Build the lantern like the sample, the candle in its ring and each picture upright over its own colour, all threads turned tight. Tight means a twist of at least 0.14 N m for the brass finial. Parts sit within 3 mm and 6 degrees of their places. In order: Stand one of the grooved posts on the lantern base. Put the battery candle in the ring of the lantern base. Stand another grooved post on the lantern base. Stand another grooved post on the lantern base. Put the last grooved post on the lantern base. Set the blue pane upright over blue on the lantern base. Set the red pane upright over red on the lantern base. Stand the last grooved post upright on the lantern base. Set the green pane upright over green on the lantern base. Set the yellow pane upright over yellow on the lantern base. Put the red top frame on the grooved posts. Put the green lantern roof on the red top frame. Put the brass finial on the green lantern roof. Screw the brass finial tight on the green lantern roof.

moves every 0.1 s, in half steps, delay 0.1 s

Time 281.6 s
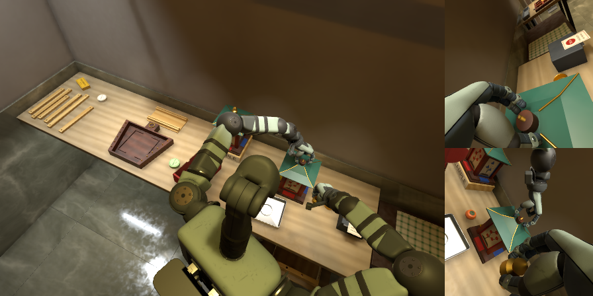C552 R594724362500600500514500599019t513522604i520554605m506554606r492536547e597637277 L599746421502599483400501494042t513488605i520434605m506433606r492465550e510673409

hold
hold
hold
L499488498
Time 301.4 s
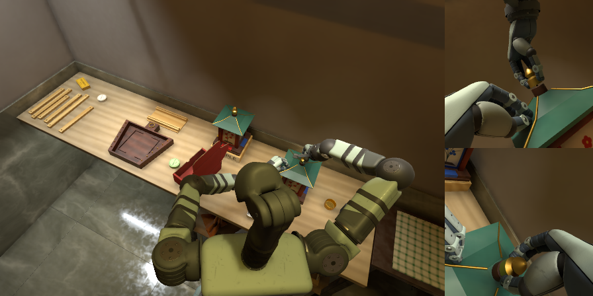C552 R600743421498600497530504595020t512522604i520555605m505555604r492536547e624655347 L582754418577561519458571444000t514462604i521456605m505460605r492465551e477714369

R496498500499556498500
R496498500500514500500t500499500i500501500m500501500
R499500498498462501500
R501500497501422502500t500497500i500504500m500503499
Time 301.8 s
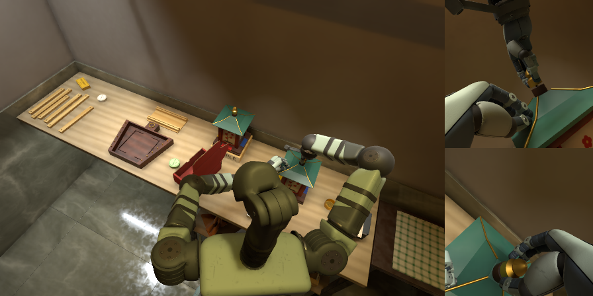C552 R599742422498600497555504583024t511520604i520556605m505556605r492537546e613653355 L582754418577561519458571444000t514462604i521456605m506459606r492465551e478714369

R501500497503406503500t501495500i500504500m500504500
R497498499503402503500t500497500m500504500
R496498501503400501500t501499500i500502500r500499502e549540467
R496498501503402501500r500499504
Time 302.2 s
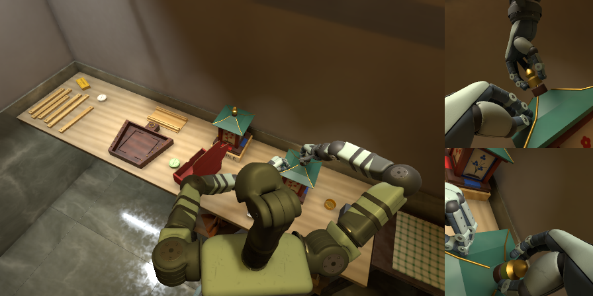C552 R599742421497600497487503599031t511517604i520560605m505560605r492537546e629658344 L582754418577561519457571444000t514462604i521456605m506459606r492465551e478714369

R497500499503402501500i500501500r500499504
R499498496503402503500r500499504
R499500496503402503500r500499504
R499500496503402501500m500500501r500499504
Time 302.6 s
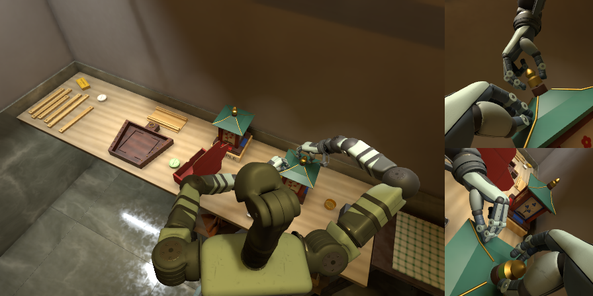C552 R599742422498600497417500556032t512517604i520561605m505561605r492535552e629663347 L582754418577561519458571444000t514462604i521456605m506459606r492465551e477714369

R496500495503402501500r500499503
R496500495501402504500r500499502
R498500494501402504500
R498500494503402501500
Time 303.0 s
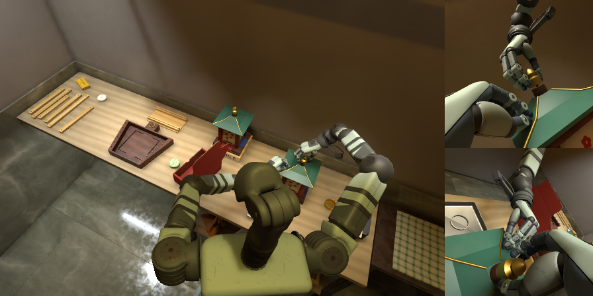C552 R599742422498600497400497493032t512517604i520561605m505561606r492534555e620666358 L582754418577561519458571444000t514462604i521456605m506459606r492465551e477714369

R500498494503404501500
R498498494501404502500t501502500i500498500m500497500
R500500494501404502500t501505500i500495500m500494500
R500500494501410502500e441546530
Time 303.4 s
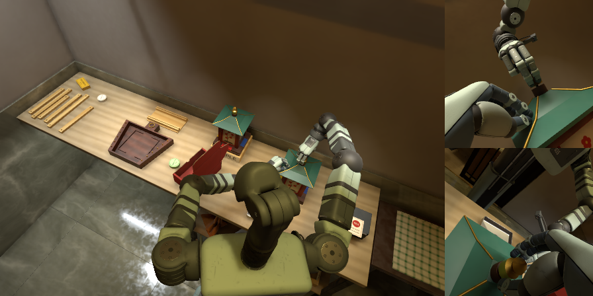C552 R599742421498600497432497427030t512518604i520560605m505560606r492534555e606676370 L582754418577561519458571444000t514462604i521456605m506459606r492465551e477714369

R498498494501444502500t500505500i500495500
R496496495500488500500t500502499i500499499m500499499
R500498496499540498500t500507498i499498499m500497498r500500499
R500498496499580498500t501511497i499496499m500496498r500500497
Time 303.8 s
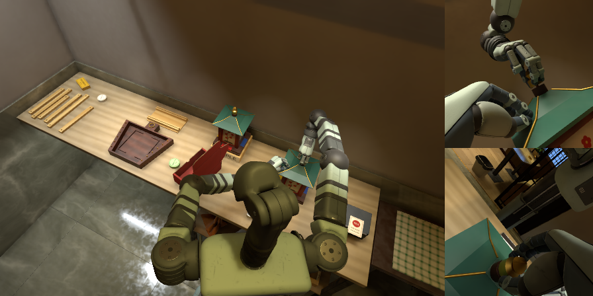C552 R599742421498600497455496411022t513521604i520556605m505555605r492534555e599681374 L582754418577561519458571444000t514462604i521456605m506459606r492465551e478714369

R499498496499596498500t501506499i499498500m500498499
R497496497497598497500t502507499i500497500
R495496498497598497500t502508498i499496499m499497499r500500498
R495496498499598498500t503511498r500500498
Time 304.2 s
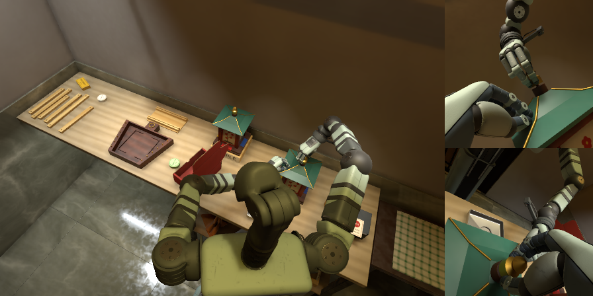C552 R599743421498600497404497472020t512522604i520555605m505554604r492534552e614670364 L582754418577561519458571444000t514462604i521456605m506459606r492465551e477714369

R497496497499598498500t503512497i499495499m500496499r500500498
R497496499497598499500t503514496i499495498r500500498
R496496500497596499500t503515495m500496498r500500498
R496496500499596496500t503517495i499492498m500494498r500501498e546494443
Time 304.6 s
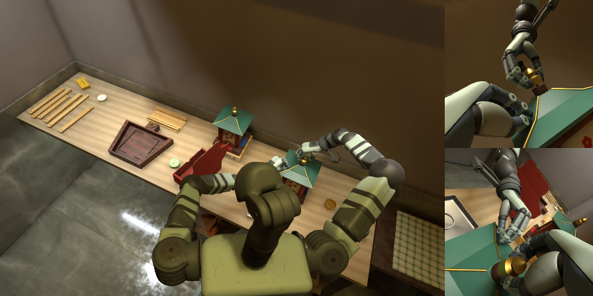C552 R599743421498600496411499545019t511522604i519555605m505553604r492534549e628663349 L582754418577561519458571444000t514462604i521456605m505460605r492465551e477714369

R496496500499596496500
R496496500499598498500r500501499
R496496500499598498500t505516496r500501499
R497498499497598497500t505515496i500494498
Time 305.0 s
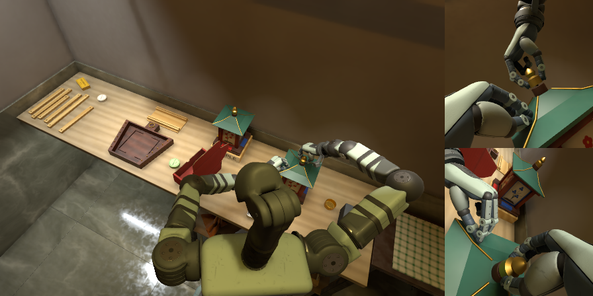C552 R599743421498600497457502590019t511522604i519554605m505553604r492535548e633662342 L582754418577561519458571444000t514462604i521456605m505460605r492465551e477714369

R496498501497598497500t505513497i500495498m499496499
R496498501499596496500t503509498i500496499m500497499
R496498500499596498500t501503500i499499500m500499500e420474564
R496498500497592499500t499500500i499500500m501500500
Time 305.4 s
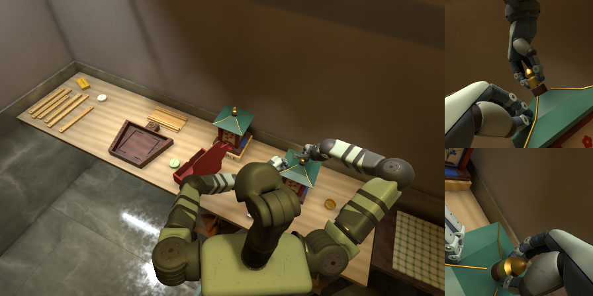C552 R600743421498600497529504595019t512522604i520554605m505553604r492535547e624656348 L582754418577561519458571444000t514462604i521456605m505460605r492465551e477714369

R496498500499558498500t499500500i499501500m500501500
Rt500500499
Rt501499499i500501500m500501499
Rt502498499i500503500m500503499
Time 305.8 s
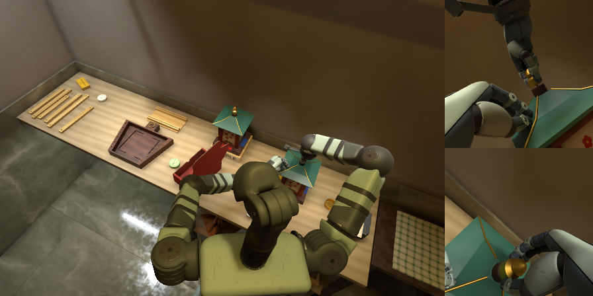C552 R599742421498600498560503580023t510520604i519556605m505555605r492535547e613653356 L582754418577561519458571444000t514462604i521456605m506459606r492465551e478714369

Rt502496500i500504500m500504499
Rm500504500
R496500500t500499500r500499502
R496500500t501500500i500502500m500502501r500499504
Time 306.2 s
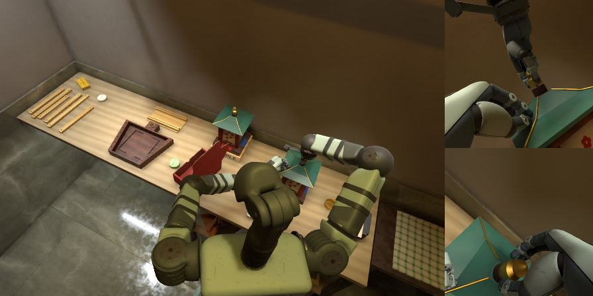C552 R599742422498600497560503580031t512516604i519560605m505559604r492535548e612653356 L582754418577561519458571444000t514462604i521456605m506459606r492465551e478714369

Rr500499505
Rt501501501i501501500m500501501r500499505
Rr500500504
Rr500500503
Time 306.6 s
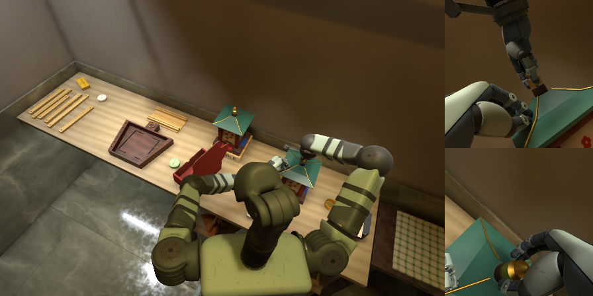C552 R599743422498600497560503580031t512517604i520561605m505561605r492534554e612653357 L582754418577561519458571444000t514462604i521456605m506459606r492465551e478714369

hold
hold
R497498499500484500500
R497498499501446502500
R499498498501416502500
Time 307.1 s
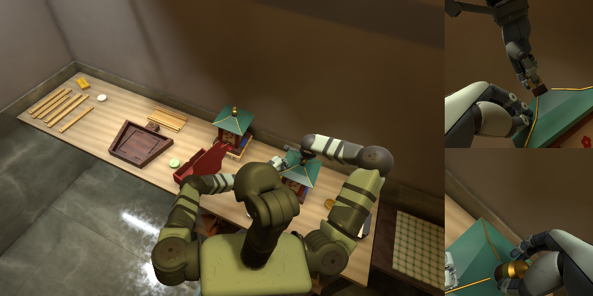C552 R599743422498600497556503583031t512518605i520561605m505561605r492534555e613653356 L582754418577561519458571444000t514462604i521456605m506459606r492465551e478714369

R500498496503404503500e583536443
R499498496503402503500
R497498499503402503500
R496498501503402501500
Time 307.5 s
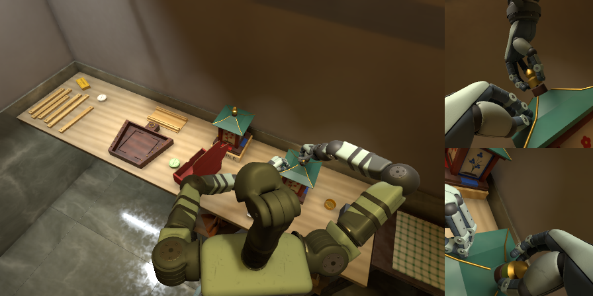C552 R599743421497600496482503598031t512518605i520561605m506561605r492534555e632661342 L582754418577561519457571444000t514462604i521456605m506459606r492465551e478714369

R496498500503402501500
R497498499503402503500
R499500496503402503500
R499500496503402503500
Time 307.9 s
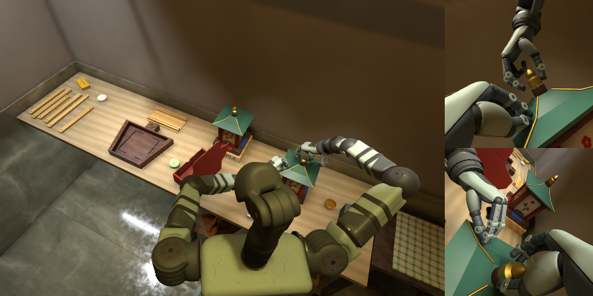C552 R598742422498600497425501567032t513517605i520561605m506561605r492534555e630662346 L582754418577561519458571444000t514462604i521456605m506459606r492465551e478714369

R497500497503402503500t499501499
R496500495503402501500t499502499
R496500495501402502500
R498500494501402502500
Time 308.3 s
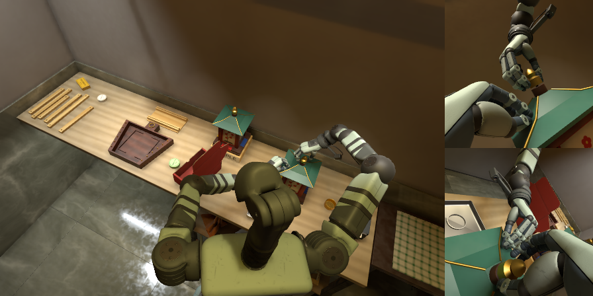C552 R599743422498600498400498497032t513517604i520561605m506561605r492534555e619666359 L582754418577561519458571444000t514462604i521456605m506459606r492465551e478714369

R498500494501402502500
R498498494503404501500t500502500i500498500m500497500
R500500494503404503500t500504500i500496500m500495500e437552536
R500498494501418502500i500496500m500495500
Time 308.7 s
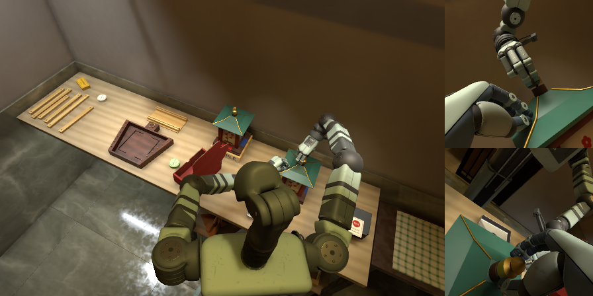C552 R599743422498600498436497423029t513518604i520560605m505560605r492534555e602680373 L582754418577561519458571444000t514462604i521456605m506459606r492465551e478714369

R498498494500458500500t500504500i500496500m500496500
R498498494500504500500t500504500i500497500
R498498494499554498500t500501500i499500500
R499498496497586499500t501506499i499498500m500497499r500500499
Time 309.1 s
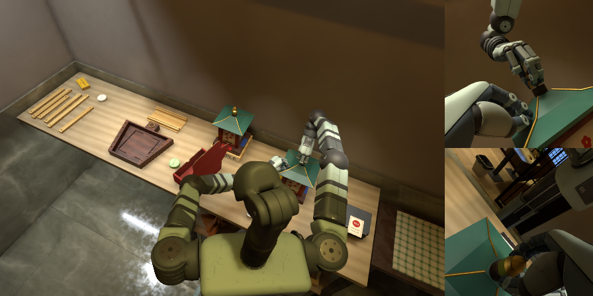C552 R598743422498600497457496410022t512521604i520556605m505555605r492534555e599681374 L582754418577561519458571444000t514462604i521456605m506459606r492465551e478714369

R499498496497598499500t502510498i499496499m500496498r500500497
R499498496497600497500t503513496i499494498m499495497
R497498497497598497500t503513496m499496498
R496496495497598497500t505514496i500493498m500495499r500500498
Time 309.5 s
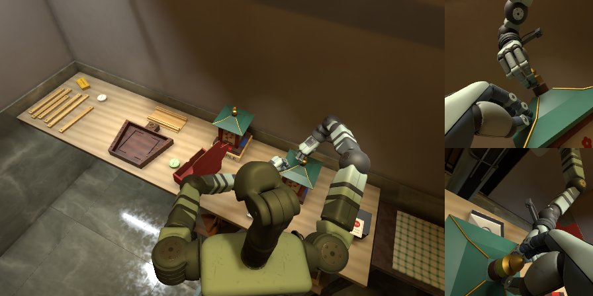C552 R599743422498600497409497459017t510524604i519554605m505551604r492534553e612672366 L582754418577561519458571444000t514462604i521456605m506459606r492465551e478714369

R496496495497600497500r500500498
R494496496497598499500r500500498e562482434
R495496498499598498500t507511498i499496499m499500500r500500498
R495496498499598496500t507508499i499498500m500502501r500500498
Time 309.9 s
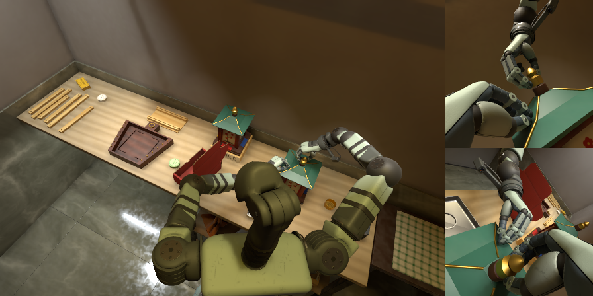C552 R599743422498600497405499532014t508524603i520553604m505547603r492534551e626664352 L582754418577561519458571444000t514462604i521456605m505461605r492465551e477714369

R495496498497598499500t508505499i499499500m500503501r500500498
R493498499497598499500t508504500i499500500r500501499
R493498499497600499500t507503500m500503501e498490494
R492498497497600497500t506502500r500501501
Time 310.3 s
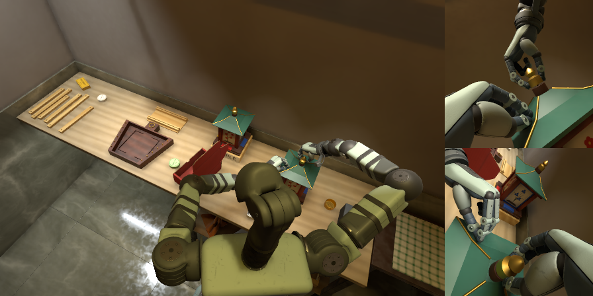C552 R599743422498600497453502588017t508523604i520554605m505550604r492534549e632662342 L581754419577561519458571444000t514462604i521456605m505461604r492465551e477714369

R495498498499598496500i501500500r500500502
R496498500499598496500t503502500i500499500r500500501
R494500500499598498500t500501500i500499500m500499500r500500499
R494498500499582498500t500499500i499500500
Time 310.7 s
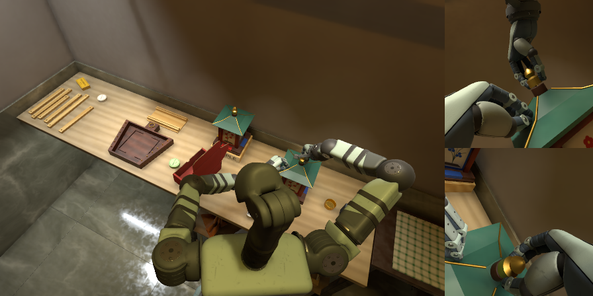C552 R600743421498600496526504596019t509522604i520555605m505552605r492535550e623656349 L581754419577561519458571444000t514462604i521456605m505461605r492465551e477714369

R496498500501546497500m500499500
R497498497502498499500t500499500i500501500m500500499
R499498496501448502500i500502500m500500499e555516469
R499498498501416504500t500496500i500505500m500503499
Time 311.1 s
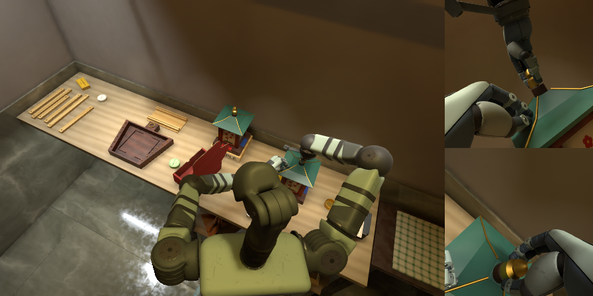C552 R599743422498600497556503582022t508520604i519555605m505554605r492535548e614653355 L581754419577561519458571444000t514462604i521456605m505460605r492465551e477714369

R499498498503404503500t502497500i500505500m500507499r500499503
R496498500503400501500t503498500i501504500m501508500r500499505
R496498500503402501500t503500500m501505500
R496498500503402503500t503500500m500501501r500500504
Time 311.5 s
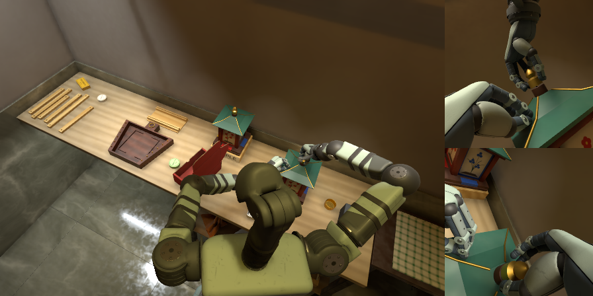C552 R599743422497600496491504600031t510517604i519560605m505560604r492534551e630659344 L582754418577561519457571444000t514462604i521456605m505460606r492465551e478714369

R497498499505402502500
R499500498504402500500t501501500r500500502
R499500496503402501500
R497500497501402504500t500502500
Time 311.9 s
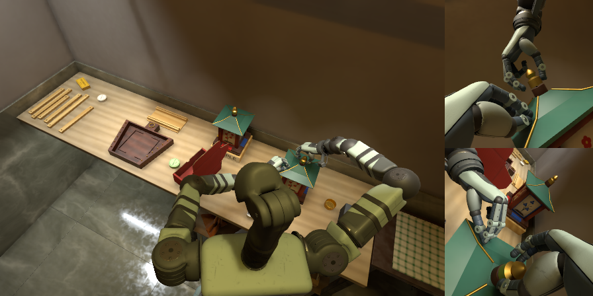C552 R598743422498600497425500566032t513516605i520561605m505561605r492534555e631663345 L582754418577561519458571444000t514462604i521456605m506459606r492465551e478714369

R497500497501402504500
R498500494503402501500
R498498494503402501500t500502500
R498498494501402502500
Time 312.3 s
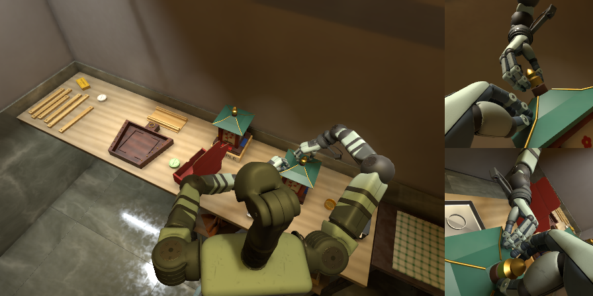C552 R599743422498600498400498497031t513517605i520561605m505561605r492534555e619666359 L582754418577561519458571444000t514462604i521456605m506459606r492465551e477714369

R498500494501404502500
R498500494501404504500t499503500i500497500m500497500
R500500494501404504500t499505500i500495500m500495500e434558540
R500498494503418501500
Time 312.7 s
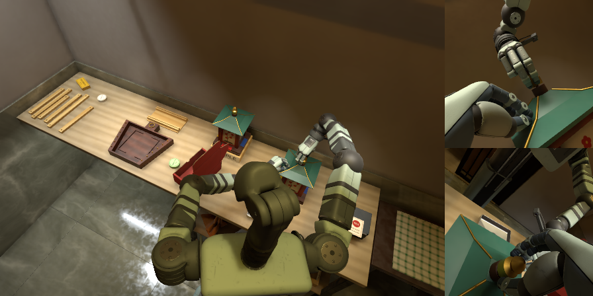C552 R598743422497600497429496429029t513519605i520561605m505560605r492534555e605678371 L582754418577561519458571444000t514462604i521456605m506459606r492465551e477714369

R498496494502456499500t500501500i500499500m500499500
Rt501505498i500499499m500499499
Rt501512497i499496499m500496498r500500498
Rt501515496i499494499m500494498
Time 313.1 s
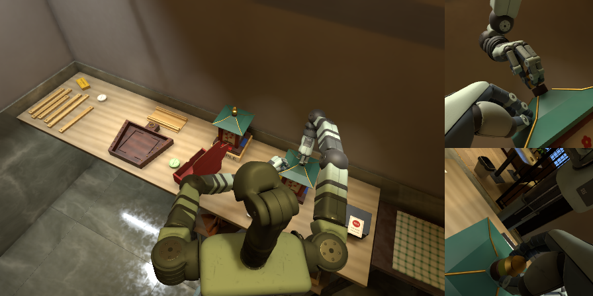C552 R599743421498600497461497408022t513522604i520557605m505556605r492534555e598681375 L582754418577561519458571444000t514462604i521456605m506459606r492465551e478714369

Rt501510498i499496499m500497499r500500497
Rt501510497i499493498m500497499
Rr500500498
R498498494500502500500r500500498
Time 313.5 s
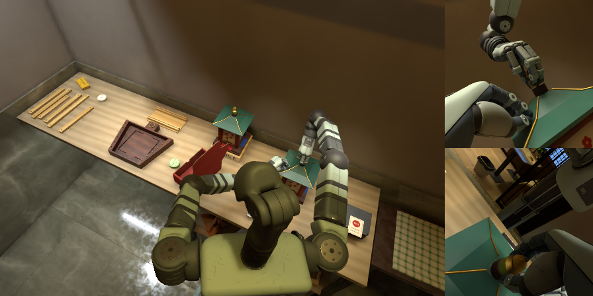C552 R599743421498600497460497408018t512524604i520557605m505554604r492534552e598681375 L582754418577561519458571444000t514462604i521456605m506459606r492465551e478714369

R499498496500534500500r500500498
R497498497497574499500
R496498495497594497500r500500498
R496498495499596496500
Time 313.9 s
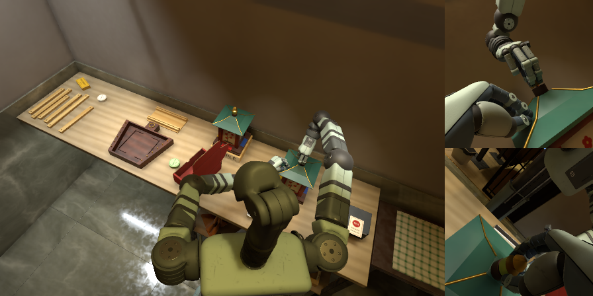C552 R599743422498600497430496429018t512524604i520556605m505553604r492534550e606676370 L582754418577561519458571444000t514462604i521456605m506460605r492465551e477714369

R495496498499596498500t503513497i499493499m500497500r500500498
R493496499497598499500t503515496m500496499r500501498
R494496500497598499500t504517495i499493498
R496498500497598497500t504516496i499494498m500497499
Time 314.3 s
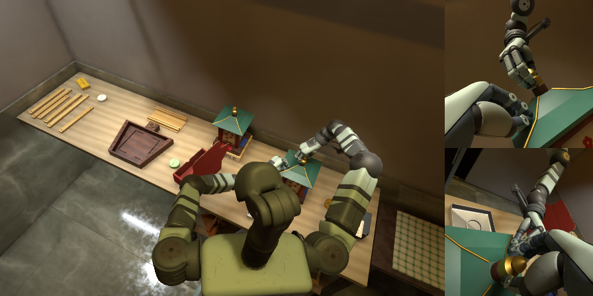C552 R599743422498600497401497487018t511523604i520555605m505552604r492534548e617668361 L582754418577561519458571444000t514462604i521456605m505460605r492465551e477714369

R495498498499598496500t504514496i499495498m500499499r499501499e558488436
R495498498499598498500t504513497i500496499m500499500
R496498500499596498500t505512497
R496498500499596498500t505513497r500501500
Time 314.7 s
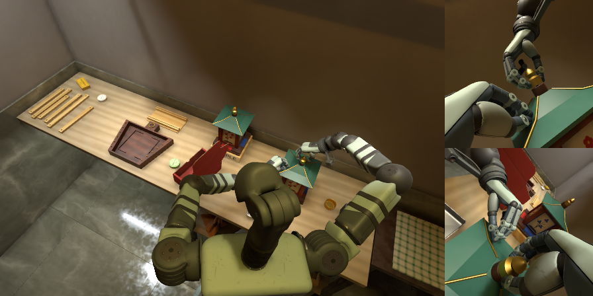C552 R599743422498600497419500558018t510523604i520555605m505552604r491536547e630664347 L581754418577561519458571444000t514462604i521456605m505460605r492465551e477714369

R496498500497598499500t506512497
R496498500497598499500
R494498500499598496500t506511497i499497499
R494498500499598496500t505509498m500499499e440468550
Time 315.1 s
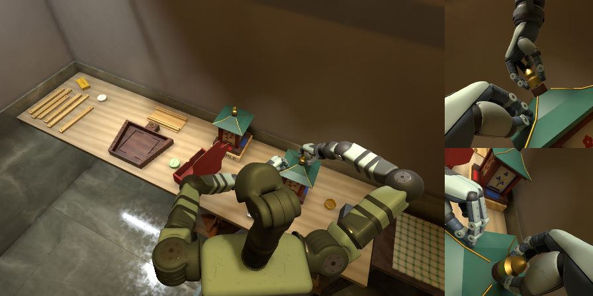C552 R599743422497600496480503598018t511523604i520555605m505553604r491536547e632661342 L581754419577561519458571444000t514462604i521456605m505460605r492465551e477714369

R496500500497598499500t502504500i500499500m500499500
R496500500497596499500t499500500i500499500m500500501
R496500500499564498500t500499500i501500500m500501500
Ri500501500
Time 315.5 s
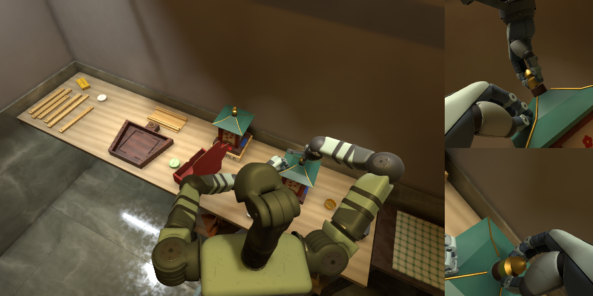C552 R599743421497600497551504586020t510522605i520556605m505554605r491536547e616654354 L581754419577561519458571444000t514462604i521456605m505460605r492465551e477714369

R497500499500472500500t502500500i500502500m500501499
R497500499501428502500t502498500i500503500m500502500
R499498498503408503500t501496500i500504500m500503500
R499498498503402503500i500502500m500503500e574540449
